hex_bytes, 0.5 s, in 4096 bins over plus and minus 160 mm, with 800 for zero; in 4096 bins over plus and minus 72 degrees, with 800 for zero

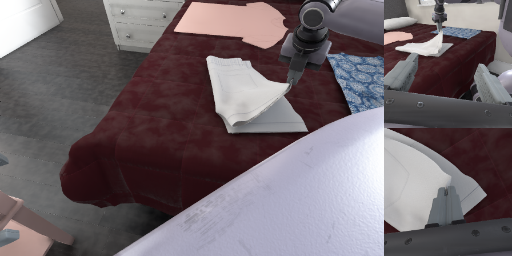R 284 337 489, 18 95 27, 85 -1 -53, 4. L -244 249 108, 87 7 49, 46 26 -85, 94. Camera 468, 0 75 67, 100 0 0

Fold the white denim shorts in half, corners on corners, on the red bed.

6609D8AE37D87F788AFFF800800800800800800000
